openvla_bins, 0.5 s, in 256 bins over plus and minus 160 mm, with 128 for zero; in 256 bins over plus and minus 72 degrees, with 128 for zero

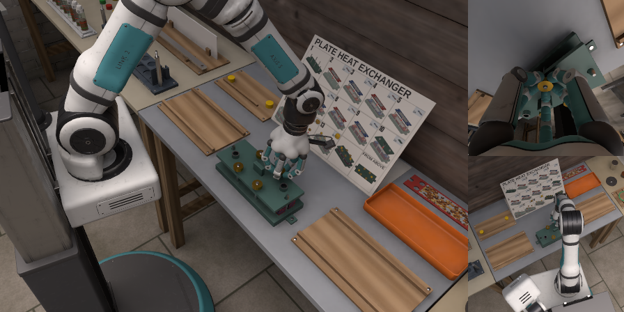R 125 38 1095, -14 70 70, -85 27 -45, 21, tips 0 -19 146, 16 -5 146, 10 15 145, -12 16 147, -18 -6 147. Base. Camera 886, 2 -70 -71

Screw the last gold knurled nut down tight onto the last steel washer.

128 125 125 138 81 82 40 128 117 133 140 123 134 133 137 133 122 140 135 113 124 136 128 128 128
